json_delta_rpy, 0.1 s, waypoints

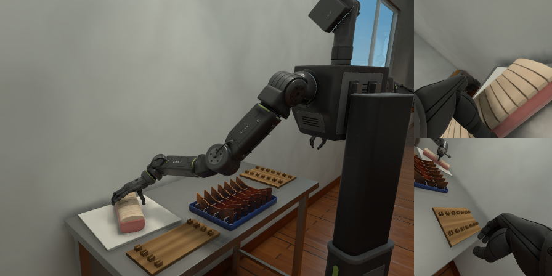R 437 -369 191, 18 19 -97, 68 68 26, 15, tips 13 26 105, 18 54 105, 4 53 105, -11 54 102, -24 55 91. L 432 652 67, 2 23 -97, -7 -97 -23, 81, tips 13 21 98, 17 -99 98, 3 -100 99, -10 -101 96, -24 -97 79. Base. Camera -605 834 572, 87 -44 -23, -45 -89 2

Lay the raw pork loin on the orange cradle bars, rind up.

{"right": {"position": {"x": -0.2, "y": -0.8, "z": -0.5}, "rotation": {"roll": -0.1, "pitch": -0.3, "yaw": 0.0}, "thumb": {"thumb_x": 0.0, "thumb_y": -0.2, "thumb_z": 0.0}, "middle": {"middle_x": 0.0, "middle_y": 0.1, "middle_z": 0.0}, "ring": {"ring_x": 0.0, "ring_y": 0.2, "ring_z": 0.1}, "little": {"little_x": 0.1, "little_y": 0.1, "little_z": 0.0}}, "left": {"position": {"x": 0.3, "y": -0.4, "z": -22.2}, "rotation": {"roll": 0.0, "pitch": -0.1, "yaw": -0.9}, "thumb": {"thumb_x": 0.0, "thumb_y": 0.9, "thumb_z": -0.4}, "middle": {"middle_x": 0.0, "middle_y": 0.9, "middle_z": -0.2}, "little": {"little_x": 0.0, "little_y": 0.1, "little_z": 0.1}}, "base": {"forward": -0.3, "left": -0.8, "turn_left": 0.0}}
